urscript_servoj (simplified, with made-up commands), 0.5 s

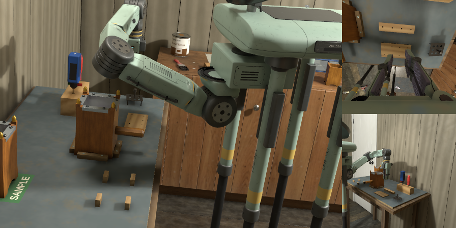R joints -8 113 68 115 60 99 -102, 445 -321 192, 0 0 -100, -18 -98 0, 30. Torso joints 619. Base. Camera 743 1423 816, -24 -89 -39, -97 21 10
servoj([-0.1481, 1.9675, 1.1949, 2.0037, 1.0471, 1.7202, -1.7881])
rq_move(191)
set_torso([0.619])
set_base([0.000, 0.000, 0.0000])

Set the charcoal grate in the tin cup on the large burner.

servoj([0.1901, 1.9660, 1.4114, 1.8131, 1.1537, 1.6181, -1.8916])
